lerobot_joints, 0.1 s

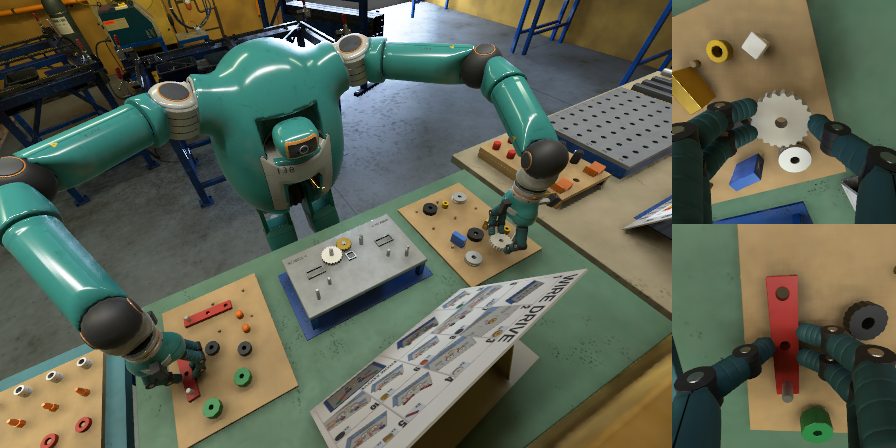R joints 81 78 -90 87 99 -69 -73, 476 -418 17, 0 0 -100, -10 99 0, 17, tips 0 -16 145, 12 18 146, -12 18 146. L joints 85 62 -83 70 -82 78 3, 556 341 50, 0 0 -100, 93 -38 0, 40, tips 0 28 145, 12 -29 147, -12 -29 147. Torso joints 485. Base. Camera 809 -193 650, -62 26 -74, 46 89 -7
{"right_j1.pos": 81.4, "right_j2.pos": 78.4, "right_j3.pos": -89.9, "right_j4.pos": 86.5, "right_j5.pos": 99.4, "right_j6.pos": -68.8, "right_j7.pos": -72.6, "right_grip.pos": 13, "right_thumb_x.pos": 0.0, "right_thumb_y.pos": -16.1, "right_thumb_z.pos": 145.3, "right_index_x.pos": 11.5, "right_index_y.pos": 17.9, "right_index_z.pos": 146.5, "right_middle_x.pos": -11.5, "right_middle_y.pos": 17.9, "right_middle_z.pos": 146.5, "left_j1.pos": 85.2, "left_j2.pos": 62.0, "left_j3.pos": -82.7, "left_j4.pos": 70.3, "left_j5.pos": -82.0, "left_j6.pos": 78.3, "left_j7.pos": 3.0, "left_grip.pos": 32, "left_thumb_x.pos": 0.0, "left_thumb_y.pos": 28.3, "left_thumb_z.pos": 145.2, "left_index_x.pos": 11.5, "left_index_y.pos": -29.4, "left_index_z.pos": 146.6, "left_middle_x.pos": -11.5, "left_middle_y.pos": -29.3, "left_middle_z.pos": 146.6, "t1.pos": 485.2, "forward.pos": 0.0, "left.pos": 0.0, "turn_left.pos": 0.0}

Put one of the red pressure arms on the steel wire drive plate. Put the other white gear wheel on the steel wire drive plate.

{"right_j1.pos": 81.5, "right_j2.pos": 78.4, "right_j3.pos": -89.9, "right_j4.pos": 86.5, "right_j5.pos": 99.4, "right_j6.pos": -68.8, "right_j7.pos": -72.6, "right_grip.pos": 2, "right_thumb_x.pos": 0.0, "right_thumb_y.pos": -3.5, "right_thumb_z.pos": 140.3, "right_index_x.pos": 11.5, "right_index_y.pos": 7.7, "right_index_z.pos": 143.4, "right_middle_x.pos": -11.5, "right_middle_y.pos": 7.7, "right_middle_z.pos": 143.4, "left_j1.pos": 89.3, "left_j2.pos": 63.8, "left_j3.pos": -83.6, "left_j4.pos": 78.1, "left_j5.pos": -80.9, "left_j6.pos": 80.2, "left_j7.pos": 9.4, "left_grip.pos": 21, "left_thumb_x.pos": 0.0, "left_thumb_y.pos": 15.6, "left_thumb_z.pos": 142.0, "left_index_x.pos": 11.5, "left_index_y.pos": -18.8, "left_index_z.pos": 144.5, "left_middle_x.pos": -11.5, "left_middle_y.pos": -18.8, "left_middle_z.pos": 144.5, "t1.pos": 484.9, "forward.pos": 0.0, "left.pos": 0.0, "turn_left.pos": 0.0}
